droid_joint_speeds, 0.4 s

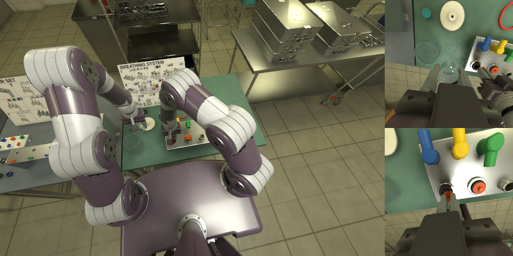R joints -35 40 33 90 -1 16 35, 374 26 118, 1 0 -100, 0 -100 0, 11. L joints -1 33 9 116 1 22 1, 416 182 224, 1 -1 -100, 0 -100 1, 45. Torso joints 852. Base. Camera 6 -10 889, 46 -9 -88, -20 -98 0

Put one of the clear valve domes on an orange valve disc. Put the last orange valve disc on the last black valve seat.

[-0.04, 0.04, -0.02, -0.04, 0.00, 0.03, 0.05, 1.00, 0.00, 0.00, 0.00, 0.00, 0.00, 0.00, 0.00, 0.62, 0.000, 0.000, 0.000, 0.000]
